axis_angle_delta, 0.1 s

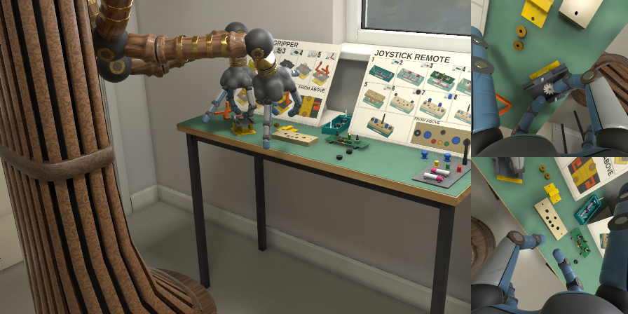R 536 -212 131, 51 19 -84, 34 -94 0, 28, tips 0 -24 179, 146 0 158, 0 23 179, -146 0 158. L 583 31 57, 1 -1 -100, -19 -98 1, 28, tips 0 23 163, 144 0 160, 0 -24 163, -146 0 158. Base. Camera -637 -1315 629, 61 70 -37, 74 -67 -6

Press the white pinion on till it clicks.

right position: 0.0 0.0 0.0; gripper: 2.8; thumb: 0.0 0.0 0.0; index: 0.0 0.0 0.0; middle: 0.0 0.1 0.0; ring: 0.0 0.0 0.0
left position: 0.0 0.0 -0.1; rotation: 0.91 0.41 0.00 0.9; gripper: 2.0; thumb: 0.0 -0.5 0.0; index: 0.3 0.0 -0.3; middle: 0.0 0.5 0.0; ring: 0.0 0.0 0.1
base: 0.0 0.0 0.0
